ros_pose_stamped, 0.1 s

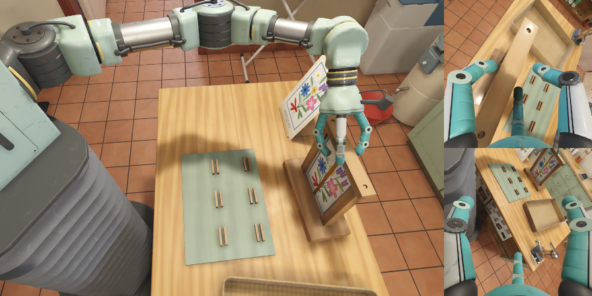R 330 -236 373, 24 80 -55, 96 -27 2, 142, tips 0 -82 147, 71 41 147, -71 41 147. L 651 412 278, 41 -53 -74, 3 -81 59, 58, tips 0 36 149, 39 -23 147, -26 -14 148. Base. Camera 565 -2 802, -25 48 -84, 88 48 1
right_pose: {position: {x: 0.3298, y: -0.2360, z: 0.3729}, orientation: {x: -0.698, y: -0.536, z: -0.385, w: 0.278}}
right_gripper: {position: 0.1421}
right_thumb: {thumb_x: 0.0000, thumb_y: -0.0818, thumb_z: 0.1467}
right_index: {index_x: 0.0707, index_y: 0.0408, index_z: 0.1467}
right_middle: {middle_x: -0.0707, middle_y: 0.0408, middle_z: 0.1467}
left_pose: {position: {x: 0.6506, y: 0.4122, z: 0.2778}, orientation: {x: 0.930, y: 0.077, z: 0.194, w: 0.301}}
left_gripper: {position: 0.0578}
left_thumb: {thumb_x: 0.0000, thumb_y: 0.0358, thumb_z: 0.1486}
left_index: {index_x: 0.0391, index_y: -0.0226, index_z: 0.1468}
left_middle: {middle_x: -0.0259, middle_y: -0.0145, middle_z: 0.1481}
base: {forward: 0.0000, left: 0.0000, turn_left: 0.000}

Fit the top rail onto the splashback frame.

right_pose: {position: {x: 0.3295, y: -0.2360, z: 0.3730}, orientation: {x: -0.698, y: -0.536, z: -0.385, w: 0.278}}
left_pose: {position: {x: 0.6499, y: 0.4120, z: 0.2814}, orientation: {x: 0.930, y: 0.077, z: 0.195, w: 0.301}}
left_gripper: {position: 0.0917}
left_thumb: {thumb_x: 0.0000, thumb_y: 0.0544, thumb_z: 0.1461}
left_index: {index_x: 0.0471, index_y: -0.0266, index_z: 0.1468}
left_middle: {middle_x: -0.0459, middle_y: -0.0265, middle_z: 0.1471}
base: {forward: 0.0001, left: 0.0003, turn_left: -0.001}
